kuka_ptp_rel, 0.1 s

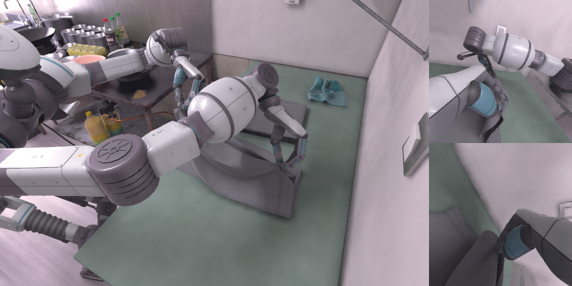R joints 134 12 -93 62 -130 105 -127, 949 -101 159, -21 -51 -83, 92 -38 0, 0, tips 20 54 151, 25 71 154, 5 67 152. L joints 107 57 -49 121 98 -60 55, 640 65 265, -27 -67 -69, -92 38 0, 0, tips 22 -53 150, 30 -71 154, 6 -66 152. Torso joints 269. Base. Camera 785 -590 697, -6 73 -68, 100 3 -5

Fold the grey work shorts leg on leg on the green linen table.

R: PTP_REL {A1 -0.15, A2 -1.08, A3 -0.57, A4 -1.27, A5 -0.23, A6 -0.27, A7 -0.78}
L: PTP_REL {A1 -1.95, A2 1.02, A3 0.83, A4 -0.77, A5 1.81, A6 1.23, A7 -2.28}
